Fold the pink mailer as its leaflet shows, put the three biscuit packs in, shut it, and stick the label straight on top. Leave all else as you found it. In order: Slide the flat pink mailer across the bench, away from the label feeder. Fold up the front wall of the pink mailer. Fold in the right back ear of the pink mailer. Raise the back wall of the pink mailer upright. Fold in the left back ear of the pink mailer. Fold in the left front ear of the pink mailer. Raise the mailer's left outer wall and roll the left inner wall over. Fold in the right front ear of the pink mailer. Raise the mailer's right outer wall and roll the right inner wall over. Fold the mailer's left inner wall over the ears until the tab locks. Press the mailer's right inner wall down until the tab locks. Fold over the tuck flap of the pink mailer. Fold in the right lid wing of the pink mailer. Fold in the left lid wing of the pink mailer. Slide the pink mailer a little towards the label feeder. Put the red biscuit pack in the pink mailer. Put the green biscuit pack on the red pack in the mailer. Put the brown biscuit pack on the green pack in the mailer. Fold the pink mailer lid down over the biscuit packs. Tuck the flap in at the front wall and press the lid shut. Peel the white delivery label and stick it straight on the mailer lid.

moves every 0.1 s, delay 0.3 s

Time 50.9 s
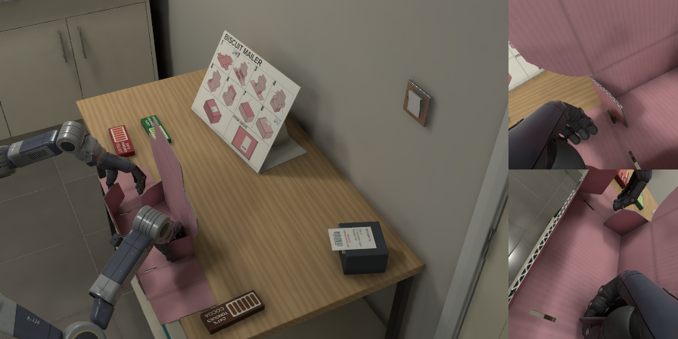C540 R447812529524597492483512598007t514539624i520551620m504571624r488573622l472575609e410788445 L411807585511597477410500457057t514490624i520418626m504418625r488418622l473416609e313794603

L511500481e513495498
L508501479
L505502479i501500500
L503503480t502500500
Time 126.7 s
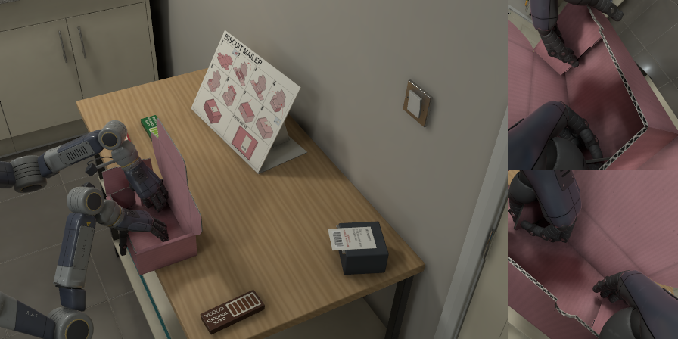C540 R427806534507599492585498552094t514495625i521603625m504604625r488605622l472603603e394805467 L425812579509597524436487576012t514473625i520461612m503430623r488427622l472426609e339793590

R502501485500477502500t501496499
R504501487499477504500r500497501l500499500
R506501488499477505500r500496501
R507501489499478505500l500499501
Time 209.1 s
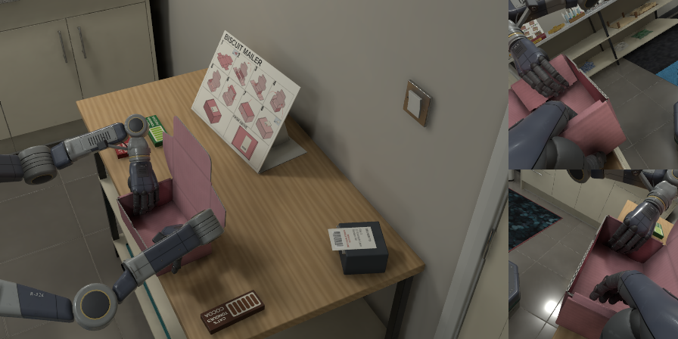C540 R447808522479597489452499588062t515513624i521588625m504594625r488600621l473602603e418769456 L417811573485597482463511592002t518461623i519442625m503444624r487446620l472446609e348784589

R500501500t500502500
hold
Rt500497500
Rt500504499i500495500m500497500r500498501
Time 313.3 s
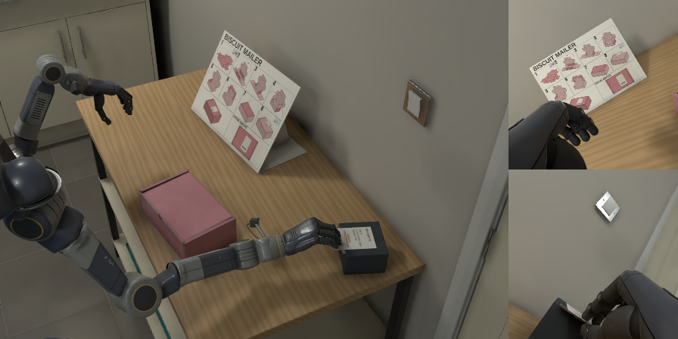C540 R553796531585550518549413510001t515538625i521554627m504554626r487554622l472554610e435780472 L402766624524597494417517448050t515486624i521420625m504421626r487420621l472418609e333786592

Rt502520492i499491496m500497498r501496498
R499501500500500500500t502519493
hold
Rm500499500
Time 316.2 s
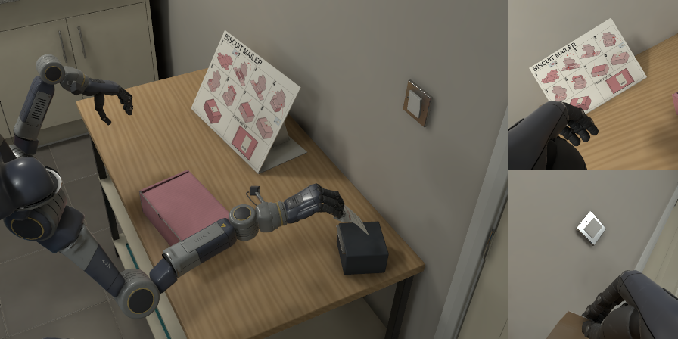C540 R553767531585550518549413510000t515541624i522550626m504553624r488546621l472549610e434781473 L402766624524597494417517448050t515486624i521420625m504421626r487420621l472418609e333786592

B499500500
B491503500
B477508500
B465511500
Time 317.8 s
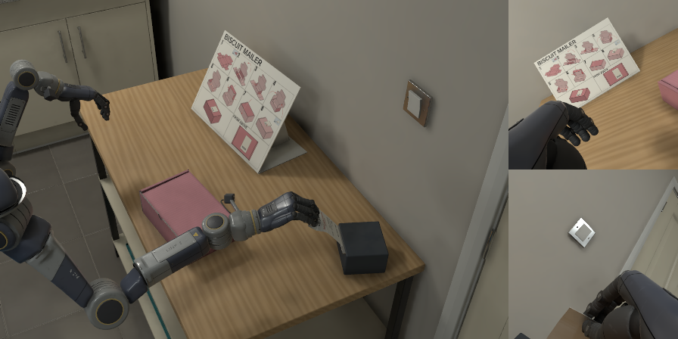C540 R537767523585550518549413510000t515542624i521552626m504552624r488546621l472549610e419781466 L386765617524597494417518448050t515486624i521420625m504421626r487420621l472418609e317786585

R483498504501497500500 L514502493500507501500
R466497509501495500500 L532505486500515503500
R454497513501493500500 L546508481500521505500
R448498517501491501500 L554509478499524505500
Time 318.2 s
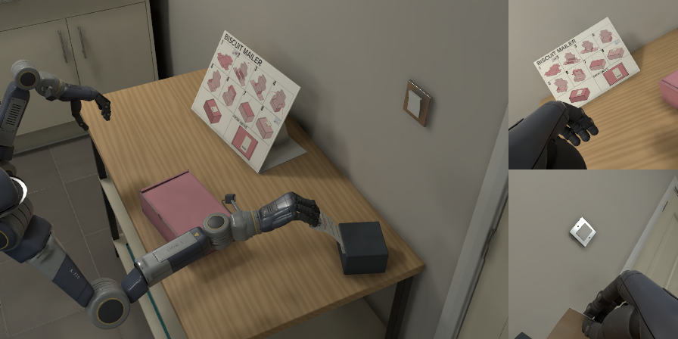C540 R537767524585550518549413510000t515542624i521552626m504552624r488546621l472549610e419781466 L388766617524597494416517449050t515486624i521420625m504421626r487420621l472418609e317786585

R445498518502491501500t502513495m501494497e469513490 L557509477499526505500
R444497518502491501500 L557509476499526505500
R444497517501491501500 L557510476500526504500
R444498518501490501500 L556510476500525504500
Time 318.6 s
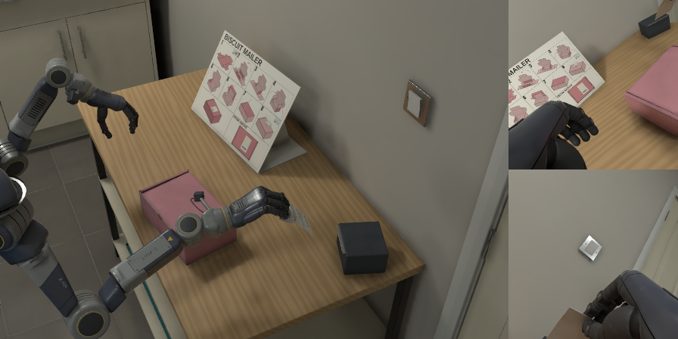C540 R516767531582550529548414514000t515542624i521552626m504552624r488546621l472549610e407787463 L409770608512598486403509479050t515486624i521420625m504421626r487420621l472418609e326780591

R444498518502490501500 L545507480499520503500
R447498517502491501500 L532504486500514502500
R458498513501493500500 L516502493500507500500
R470499509501495500500
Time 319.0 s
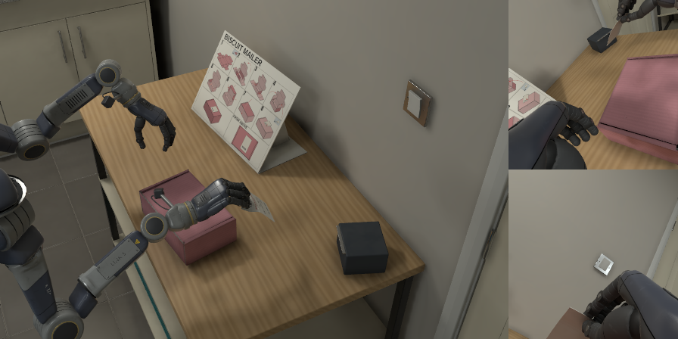C540 R491766539576550541547414519000t515542624i521552626m504552623r488546621l472549610e391792461 L433774598498599483402501518050t515486624i521420625m504421626r487420621l472418609e344766596

R476499508501496501500 L499500500500500499500
R477498507501496500500
R475497507501496500500
R464499511501494500500e466495511
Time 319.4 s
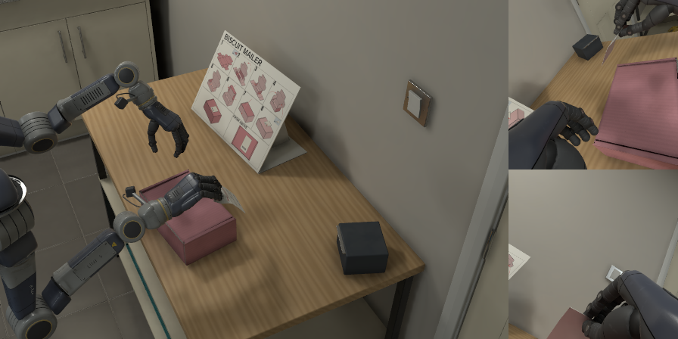C540 R475765544571550549546414521000t515542624i521552626m504552623r488546621l472549610e374795466 L439775595495598483404500527050t515486624i521420625m504421626r487420621l472418609e351760595

R455499513501492500500
R460499511500493501500
R472499507500495500500
R486500503 L499499500
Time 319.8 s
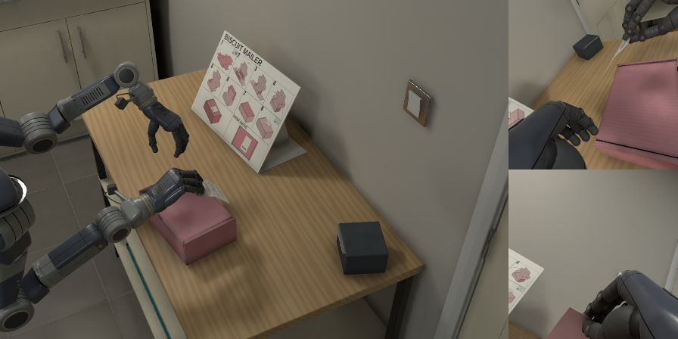C540 R464764549568549554545413522000t515542624i521552626m504552623r488546621l472549610e359793474 L440776596495598483404500527050t515486624i521420625m504421626r487420621l472418609e351760595

hold
hold
hold
hold
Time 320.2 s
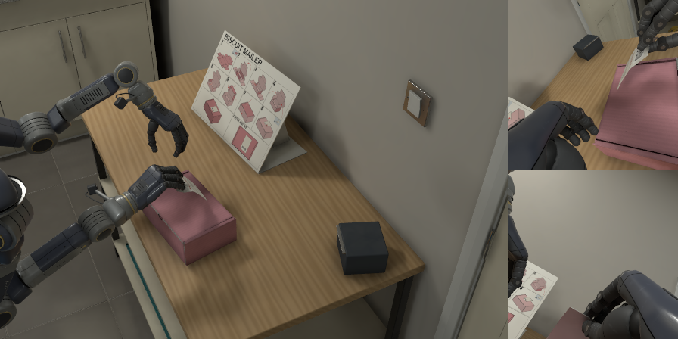C540 R451764552564549559543413525000t515542624i521552626m504552623r488546621l472549610e350791471 L439775596496598483404500527050t515486624i521420625m504421626r487420621l472418609e351760595

hold
Rt501512495m501494496
hold
L499499500
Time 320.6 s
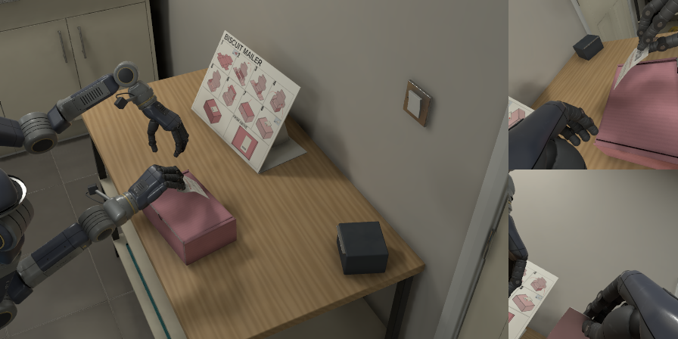C540 R451764552564549559543413525000t515542624i521552626m504552623r488546621l472549610e350791471 L439775596496598483404500527050t515486624i521420625m504421626r487420621l472418609e351760595

hold
hold
hold
R500502500
R501506501
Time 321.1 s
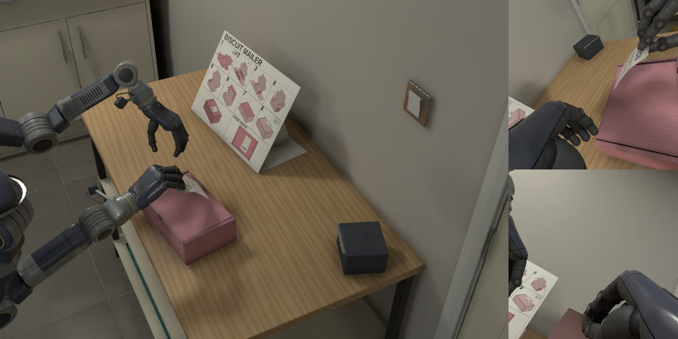C540 R451764552564549559543413525000t515541624i521552626m505552623r488546621l472549610e350791471 L439775596496598483404500527050t515486624i521420625m504421626r487420621l472418609e351760595

R502509501500499501500
R503510501
R504510502501499500500
R504511502
R503511501500499500500
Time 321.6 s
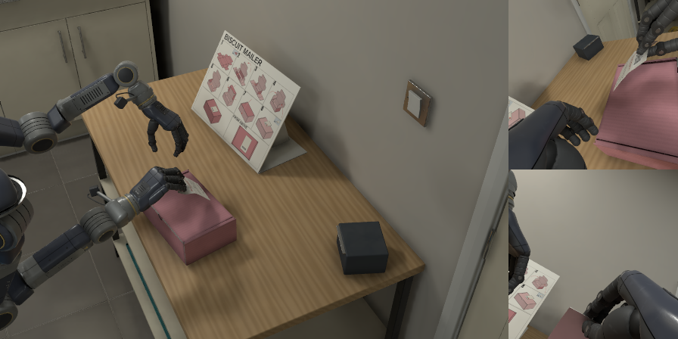C540 R452767553563550560543414526000t515541624i521552626m505552623r488546621l472549610e351791471 L439775596496598483404500527050t515486624i521420625m504421626r487420621l472418609e351760595

R501511500 L499500498
R498511499 L502501494501501500500
R496511497 L505502488503502501500
R494510495 L508503483504504501500
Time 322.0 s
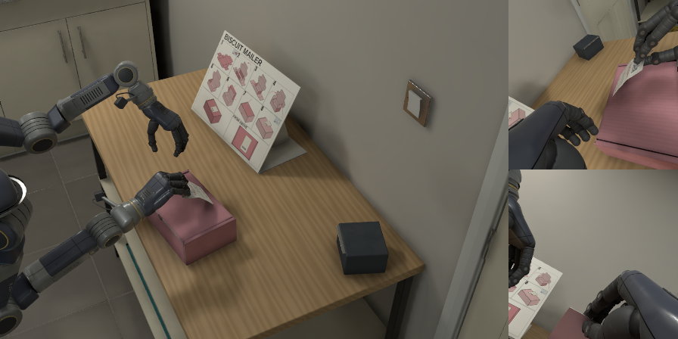C540 R454772554562549561543414526000t515541624i521552626m505552623r488546621l472549610e354792468 L439775596496598483404500527050t515486624i521420625m504421626r487420621l472418609e351760595

R493510494 L510504480505505501500
R493510494 L510505479505504501500
R493509495 L510505479505504501500
R494509495 L511505479504504501500
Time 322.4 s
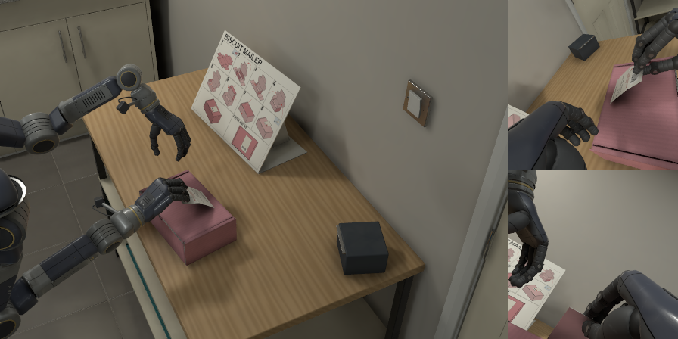C540 R453777554562549561543414526000t515541624i521552626m505552623r488546621l472549610e354792465 L442776592494599487405498530050t515486624i521420625m504421626r487420621l472418609e353759593

R495510496 L511505479504504501500
R495512497 L510505479505505502500
R495512497 L510505479505505501500
R496508497 L510505479505504501500
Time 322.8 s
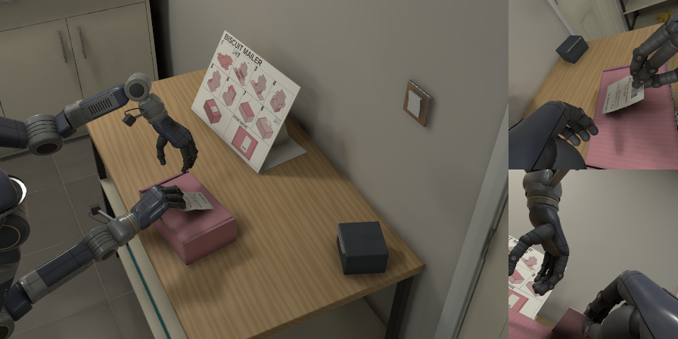C540 R450781551562549561543414526000t515541624i521552626m505552623r488546621l472549610e352791460 L447779583491599494407494536050t515486624i521420625m504421626r487420621l472418609e358757590

R497505498 L510506479504504501500
L510507480503503501500
Rt502512496 L510510482502502500500
L509513485
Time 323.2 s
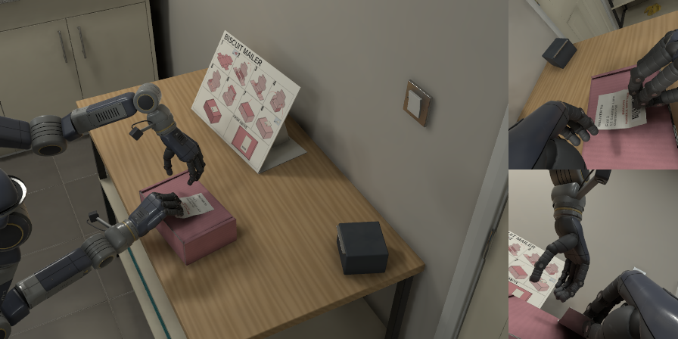C540 R448786550562549561543414526000t515541624i521552626m505552623r488546621l472549610e351790457 L452782574488599503410488542050t515486624i521420625m504421626r487420621l472418609e363754585

L507515488
L503514493
R499500500 L499511497
L498508499
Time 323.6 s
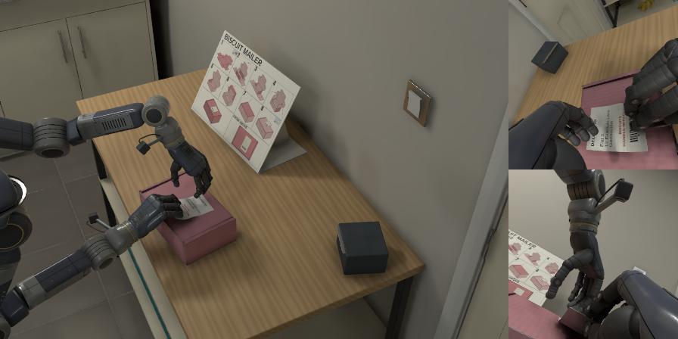C540 R448787550562549561543414526000t516541624i521552626m505552623r488546621l472549610e351790457 L457786566488599506411486544050t515486624i521420625m504421626r487420621l472418609e367753580

L497509499
L494509498500499501500m500498500
L492509496501498502500
L490509494501497503500e495506503
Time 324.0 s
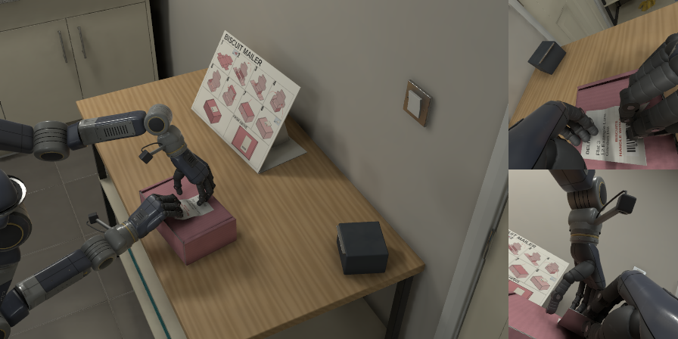C540 R448787550562549561543414526000t516541624i521551626m505552623r488546621l472549610e351790457 L458790564489599506411488544049t515486624i521421625m504422625r487420621l472418609e367754578

L489509493500496503500m501498501
L491509495500497503500
hold
Li502500501
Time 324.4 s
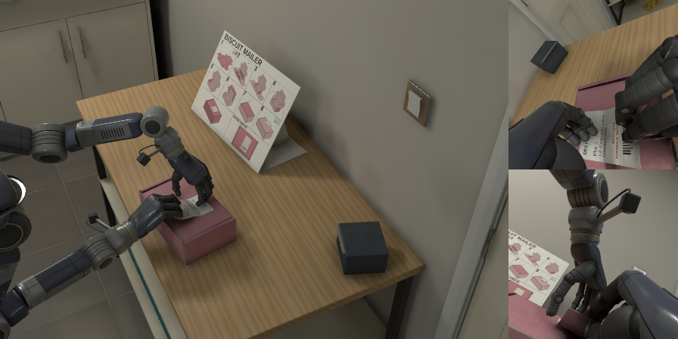C540 R448787550562549561543414526000t516541624i521551626m505552623r488546621l472549610e351790457 L457791563490599506410489541050t515486624i520421625m504421625r487420621l472418609e365756579

hold
hold
Li502499501m500499501
hold
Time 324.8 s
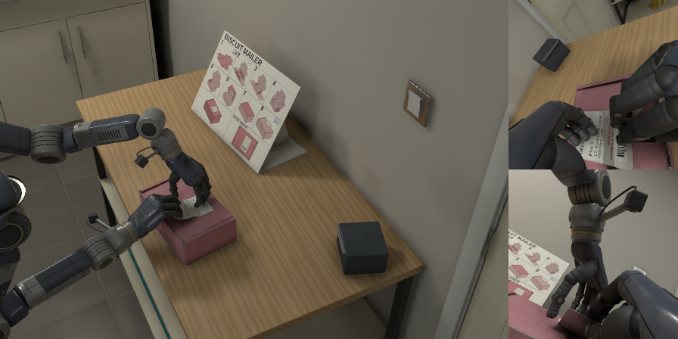C540 R448787550562549561543414526000t516541624i521551626m505552623r488546621l472549610e351790457 L456791562490599505408489538050t515486624i520421625m504421625r487420621l472418609e364757579

R501500500
hold
hold
R501499500t501509497i500493498m500496498
R502499501t500503499i500498499m500499499
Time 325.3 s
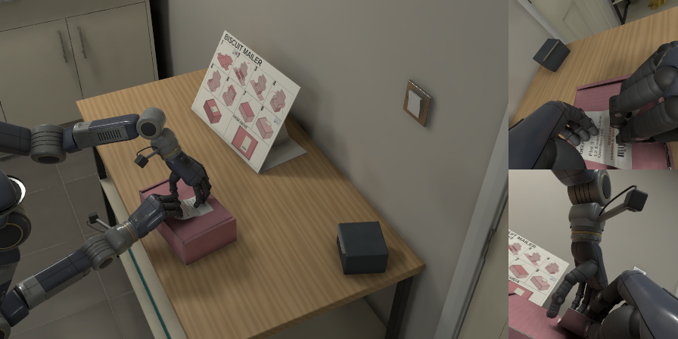C540 R448787550562549561543414526000t516541624i521551626m505552623r488546621l472549610e351790457 L456790562490599505408489538050t515486624i521421626m504420625r487420621l472418609e364757579

R502498501t500499500i500501500m500501500r500501500l500501500
R502498501t500498500i500506501m500502500r500503500l500503500
R501499501t500498500i500507501m500504500r500504500l500504500
R500500500t500497499i500504499m500505500r500505500l500505500 Li502498500
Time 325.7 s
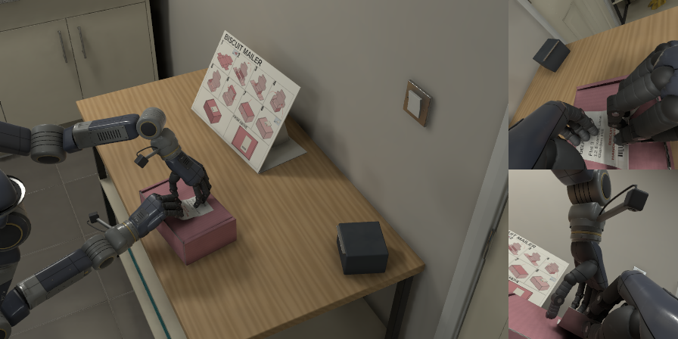C540 R449786550562549561543414526000t516540624i521551626m505552623r488546621l472549610e352790457 L456790562490599505408489538050t515486624i521421626m504420625r487420621l472418609e364757579

R498500499t500492500i500513499m500508502r500510500l500514500
R497500498t499491500i500510499m499506502r500514501l500511500 L495509499
R496500497t499492501i500507500m499504502r500510501 Li501498500
R495501496t499495500i500501500m499502501r500506501l500503500
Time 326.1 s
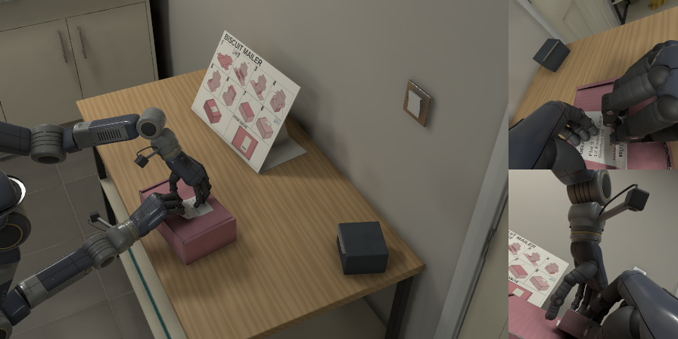C540 R449786551562549561543414526004t516536624i521554626m505557623r488551621l472554609e352790458 L456790562490599505408489539050t515486624i521421626m504421625r487420621l472418609e364757579

R494501496
R493500495
R492499494t500501500
R491499494
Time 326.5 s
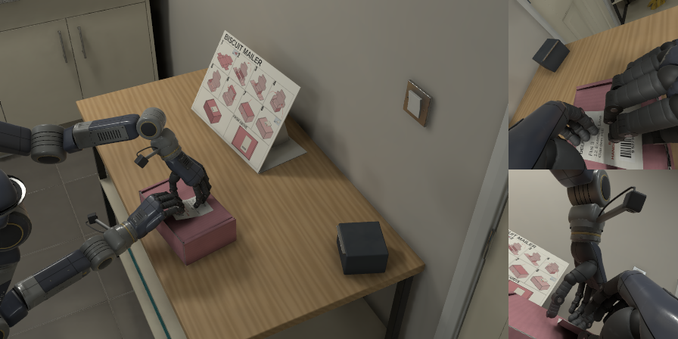C540 R447787550562549561543414526021t515527624i521564626m504563625r488563622l472565609e351790456 L456791562490599505408489539050t515486624i522421625m504421625r487420621l472418609e364757579

R491499494t500502500 Li499496501m499495502
R489499493t501502500 Li499495501
R486498491t501502499 Li499494501
R485498488t501502499 Li499494500m499494501
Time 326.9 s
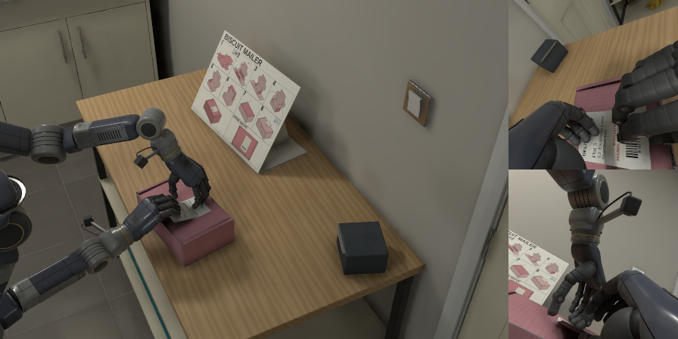C540 R445787548562549561543414526021t514527625i521564625m504563625r488564622l472565610e349788454 L455791561489599505409488539047t515486624i523423625m504424625r487420621l472418609e364757579

R493499483t500502500
R503498479 Li499495500m500495501
R511497478
R515496478 Li499496501
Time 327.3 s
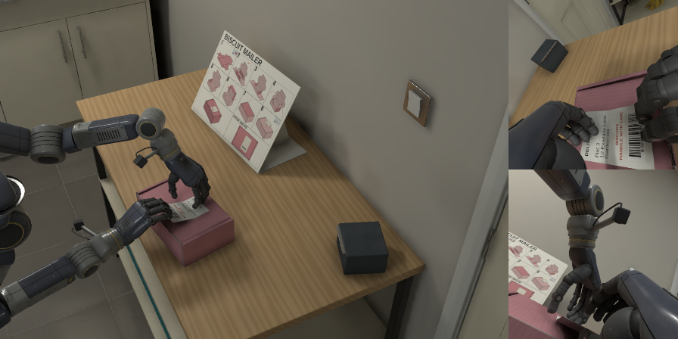C540 R440786543562549561543414526019t515529624i521564625m504563625r488564622l472565610e344785450 L455790561490599505409489539050t515486624i521421625m504421625r487420621l472418609e364757579

R517495479
R518495481 Lm500495502
R515496485
R510497489
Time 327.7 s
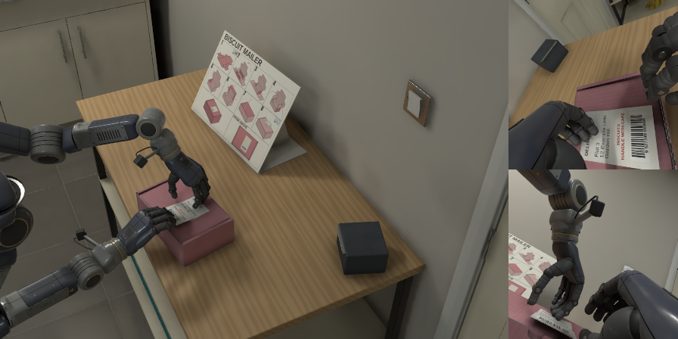C540 R445785533562549561543414526018t515530624i521564625m504563625r488564622l472565610e347783442 L455790561490599505409489539050t515486624i521421625m504421625r487420621l472418609e364757579

R505499495
Li499495500m501495501
R500500500 Lm501494501
Li498495500
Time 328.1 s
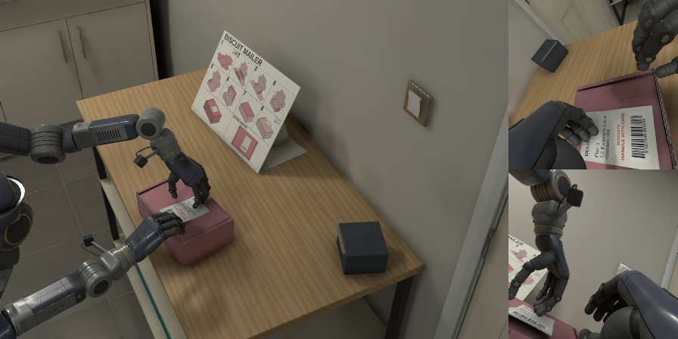C540 R450783528562549561543414526018t515530624i521564625m504563625r488564622l472565610e352782436 L455790561490599505409489539050t515486624i521421626m504421625r487420621l472418609e364757579

hold
L495508498501497502500
L492507495501494502500m500495502
L488505492501492503500
L486504489500491503500
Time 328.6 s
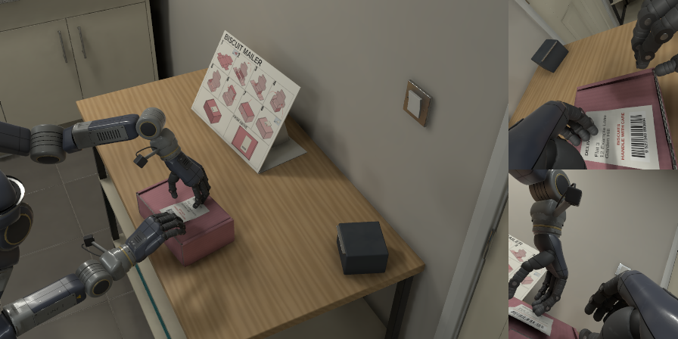C540 R451783527562549561543414526018t515530624i521564625m504563625r488564622l472565610e352782436 L455790562490599505409489539050t515486624i521420625m504421625r487420621l472418609e364757579

L484505488500492503500i501500501
L483505489500493503500i502503500m501500501
L484505489500493503500i501504500m501501501
L484505489500493503500i502506499m501503500
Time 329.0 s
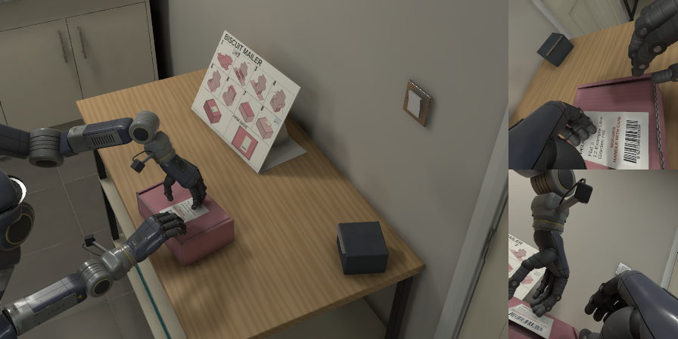C540 R451783527562549561543414526018t515530624i521564625m504563625r488564622l472565610e352782436 L452790559489599504405489529054t515486624i519416625m503417626r487420621l472418609e362761579

L484505489500493502500m501503500
L484505489500493502500i500501500m501503500
L485504489500493502500m501503500
L485503488499493502500
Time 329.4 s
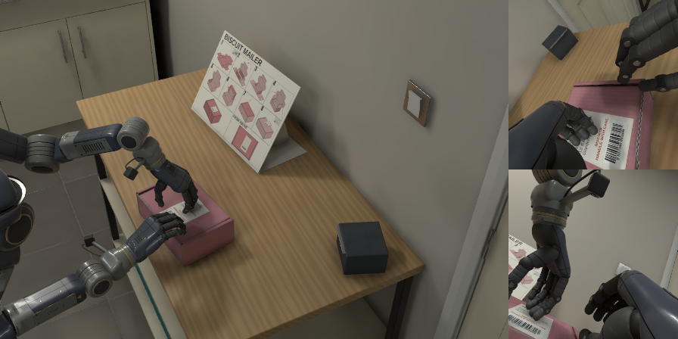C540 R451783527562549561543414526018t515530624i521564625m504563625r488564622l472565610e352782436 L447790554488599503402488518052t515486624i521420625m504417626r487420621l472418609e359766578

L485503489499493502500
L485502490500494502500m500501501
L487502491500495502500
L491502494500496501500m499500500
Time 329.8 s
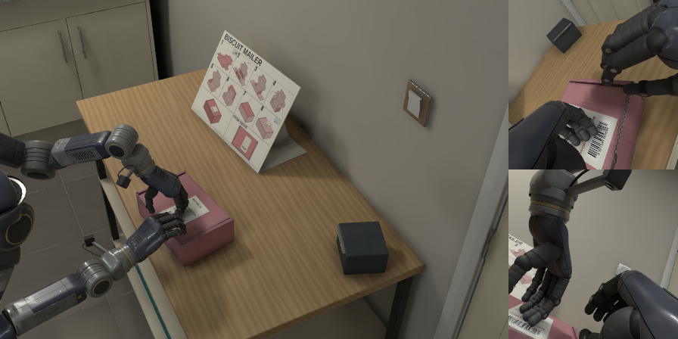C540 R451783527562549561543414526018t515530624i521564625m504563625r488564622l472565610e352782436 L441791549488599501401488507050t515486624i521421625m505421625r487420621l472418609e356770577

L494502497m499499500
hold
hold
hold
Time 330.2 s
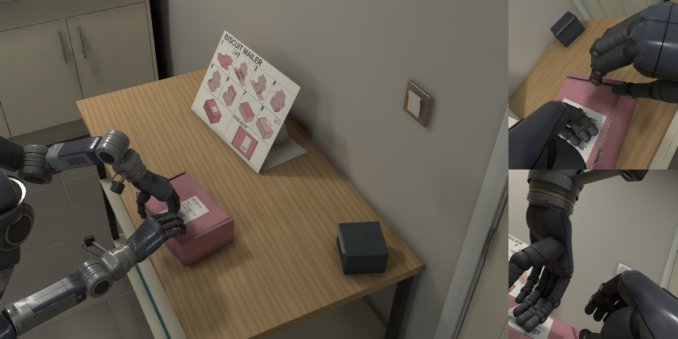C540 R451783527562549561543414526018t515530624i521564625m504563625r488564622l472565610e352782436 L437791546487599500401487500049t515486624i521421625m504422626r487420621l472418609e354772575

R501495497 L497487500
R503490494 L495471504
R505486491 L486464518499498497500
R506484489 L475467533497497494500
